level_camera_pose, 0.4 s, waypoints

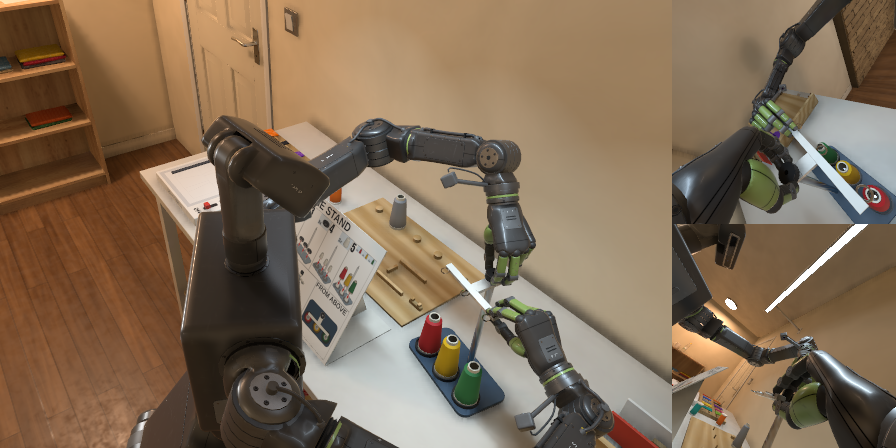R 312 751 707, -40 34 85, -14 -94 31, 3, tips 14 35 124, 23 53 126, 6 53 124, -10 43 56, -22 42 51. L 325 727 795, 1 100 0, -20 0 98, 22, tips 17 -26 124, 23 -64 125, 5 -63 125, -10 -42 56, -22 -42 51. Base. Camera 1008, 2 61 79, 100 -2 0
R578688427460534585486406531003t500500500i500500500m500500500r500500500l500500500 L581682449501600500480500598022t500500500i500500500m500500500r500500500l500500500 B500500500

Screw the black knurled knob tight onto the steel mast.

R578688427460534585486406531000t499511496i498490496 L581682449500600499503501600007t496488496i499507498m501508497
